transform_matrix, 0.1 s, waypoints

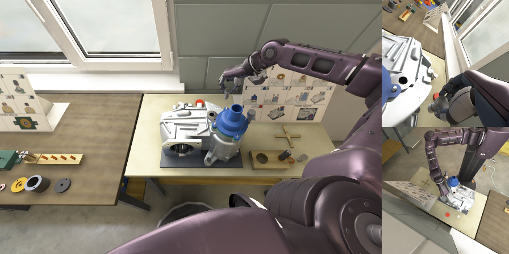R 483 -314 935, 1 -1 -100, 76 65 0, 18, tips 12 24 104, 20 55 105, 5 55 105, -9 36 47, -18 35 43. Base. Head -20 57. Camera 117 -28 1348, 52 -19 -84, -34 -94 0
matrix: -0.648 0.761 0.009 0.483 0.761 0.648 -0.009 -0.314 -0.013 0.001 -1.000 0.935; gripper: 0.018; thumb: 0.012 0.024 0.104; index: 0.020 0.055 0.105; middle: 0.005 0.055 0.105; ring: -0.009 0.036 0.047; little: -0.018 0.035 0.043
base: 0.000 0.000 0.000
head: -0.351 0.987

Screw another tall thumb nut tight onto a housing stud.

matrix: -0.812 0.583 0.001 0.451 0.583 0.812 -0.003 -0.296 -0.003 -0.002 -1.000 0.976; gripper: 0.004; thumb: 0.013 0.034 0.101; index: 0.020 0.052 0.104; middle: 0.005 0.051 0.103
base: 0.000 0.000 0.001
head: -0.345 0.987
